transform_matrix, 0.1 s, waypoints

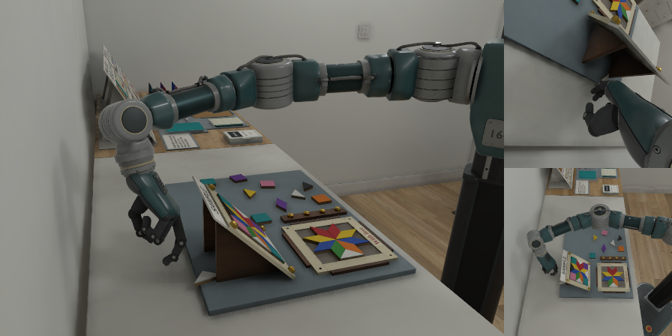R 561 -531 882, 38 -22 -90, -45 80 -39, 32, tips 22 56 103, 17 108 120, 3 97 125, -9 40 65, -21 39 59. Base. Camera 1014 -39 1287, -80 -47 -37, -52 86 2
matrix: -0.806 -0.452 0.383 0.561 -0.556 0.801 -0.224 -0.531 -0.205 -0.393 -0.896 0.882; gripper: 0.032; thumb: 0.022 0.056 0.103; index: 0.017 0.108 0.120; middle: 0.003 0.097 0.125; ring: -0.009 0.040 0.065; little: -0.021 0.039 0.059
base: 0.000 0.000 0.000

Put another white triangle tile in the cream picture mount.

matrix: -0.806 -0.452 0.382 0.561 -0.556 0.801 -0.224 -0.530 -0.205 -0.393 -0.897 0.881; gripper: 0.025; thumb: 0.017 0.023 0.106; index: 0.015 0.083 0.115; middle: 0.006 0.044 0.084; ring: -0.010 0.040 0.066
